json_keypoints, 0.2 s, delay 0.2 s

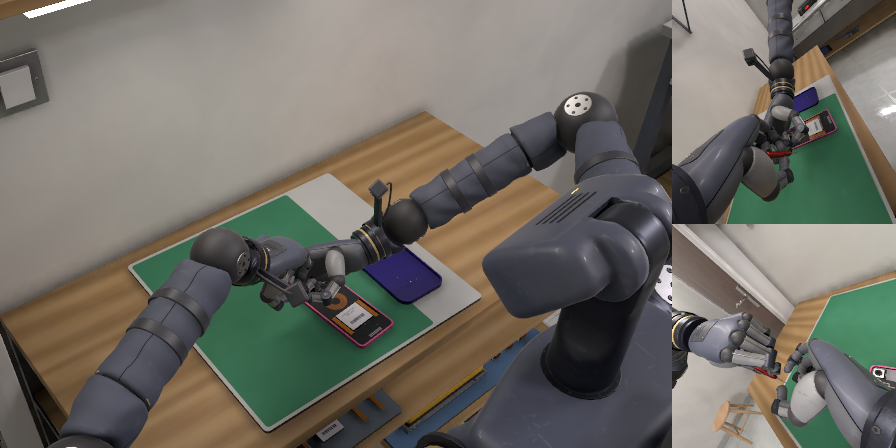R 475 15 919, -43 88 -20, 90 40 -17, 10, tips 17 29 106, 18 65 108, 6 44 74, -10 40 66, -22 39 60. L 483 24 934, 7 -13 -99, -23 96 -14, 0, tips 17 -37 107, 18 -57 108, 6 -44 66, -10 -42 60, -22 -41 54. Base. Camera -147 547 1796, 54 -52 -66, -68 -73 2
{"right": {"points": [526.8, -90.5, 943.4, 461.4, 9.0, 922.1, 488.7, 21.2, 916.8], "thumb": [17.3, 29.0, 106.3], "index": [17.8, 65.2, 107.6], "middle": [6.4, 43.6, 74.3], "ring": [-9.8, 40.2, 66.3], "little": [-21.5, 39.0, 60.0]}, "left": {"points": [474.7, 39.8, 1052.6, 480.8, 34.0, 932.4, 485.3, 14.7, 935.3], "thumb": [17.2, -36.8, 106.7], "index": [18.4, -57.3, 107.8], "middle": [6.0, -43.7, 66.1], "ring": [-10.0, -41.8, 59.5], "little": [-21.8, -40.7, 54.0]}, "base": [0.0, 0.0, 0.000]}

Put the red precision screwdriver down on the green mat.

{"right": {"points": [524.0, -84.8, 942.8, 458.9, 14.9, 921.4, 486.1, 26.9, 916.2], "thumb": [17.4, 29.2, 106.7], "index": [17.9, 65.4, 108.1], "middle": [6.4, 43.6, 74.4], "ring": [-9.8, 40.2, 66.4], "little": [-21.3, 39.0, 60.1]}, "left": {"points": [474.6, 40.0, 1052.7, 480.7, 34.1, 932.5, 485.2, 14.9, 935.4], "thumb": [17.7, -41.4, 104.0], "index": [18.5, -54.9, 106.7], "middle": [6.0, -43.8, 66.3], "little": [-21.5, -40.7, 54.1]}}
